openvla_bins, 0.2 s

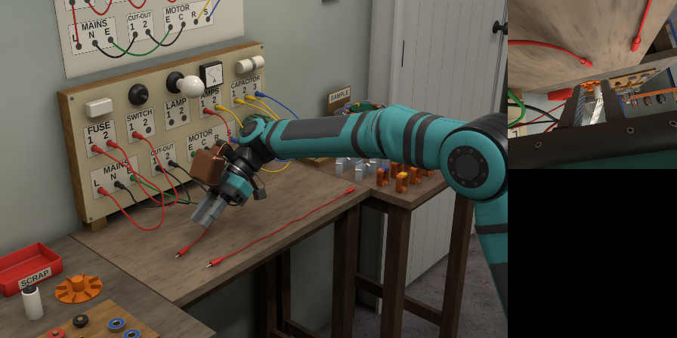R -115 110 1347, -59 78 -22, 65 30 -70, 25. Base. Camera 723, -3 -91 -41

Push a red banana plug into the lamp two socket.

136 138 116 135 138 139 58 128 128 128
